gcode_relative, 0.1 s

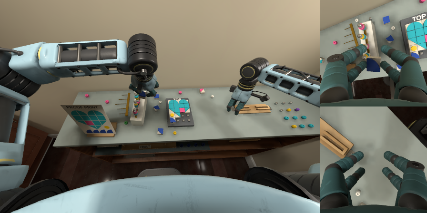R 416 -412 89, -19 -16 -97, -65 76 0, 36, tips 19 -26 131, 19 26 131, -19 26 131, -19 -26 131. L 449 45 221, 38 10 -92, -27 -94 -21, 25, tips 19 21 131, 19 -20 131, -19 -21 131, -19 22 131. Base. Head -3 56. Camera 125 -5 572, 55 -3 -83, -5 -100 0

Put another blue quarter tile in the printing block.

T2 G91 G1 X-6.7 Y-22.9 Z-12.4 A0.1 B-0.4 C2.4 S24.7
